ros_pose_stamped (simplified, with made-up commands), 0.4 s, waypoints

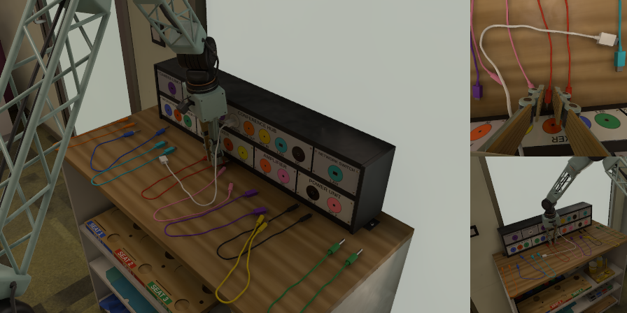R 345 -752 42, -3 -11 -99, 96 -26 0, 21. Base. Camera -547 -4 817, 61 -57 -56, -69 -73 0
pose: {position: {x: 0.3450, y: -0.7523, z: 0.0420}, orientation: {x: 0.794, y: 0.606, z: -0.046, w: 0.032}}
gripper: {position: 0.0208}
base: {forward: 0.0000, left: 0.0000, turn_left: 0.000}

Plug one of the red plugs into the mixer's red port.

pose: {position: {x: 0.3445, y: -0.7553, z: 0.0248}, orientation: {x: 0.794, y: 0.605, z: -0.050, w: 0.036}}
base: {forward: 0.0000, left: -0.0006, turn_left: -0.001}
